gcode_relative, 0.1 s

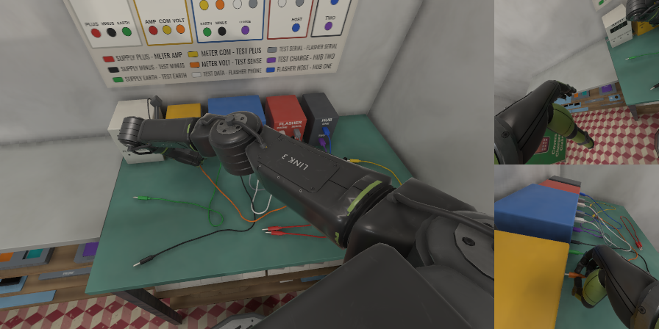R 597 -147 37, 35 -24 -91, -56 -83 0, 0, tips 13 35 106, 19 54 108, 6 45 62, -10 43 56, -22 41 51. L 332 328 258, 0 0 -100, -100 0 0, 96, tips 15 12 123, 21 -106 124, 4 -106 125, -13 -107 122, -28 -104 102. Base. Head -29 49. Camera 89 -35 575, 57 -32 -76, -49 -87 0

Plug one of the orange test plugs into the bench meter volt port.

T1 G91 G1 X2.6 Y-0.6 Z0.0 A0.0 B0.0 C0.0 S0.1
